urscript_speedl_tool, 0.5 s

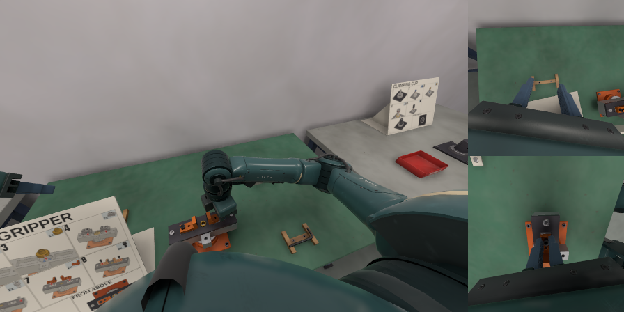R -41 458 231, -1 100 0, 50 1 -86, 12. L -488 322 225, 1 87 49, 100 -1 0, 48. Base. Head -17 43. Camera 1426, 0 68 73, 100 0 0

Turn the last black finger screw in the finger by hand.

speedl(in_tool([-0.001, -0.001, 0.001, 0.00, -0.02, -2.08]), a=5) # right
rq_move(212) # right
speedl(in_tool([0.000, 0.000, 0.000, 0.00, 0.00, 0.00]), a=5) # left
rq_move(145) # left
set_base([0.000, 0.000, 0.000])
set_head([0.00, 0.00])
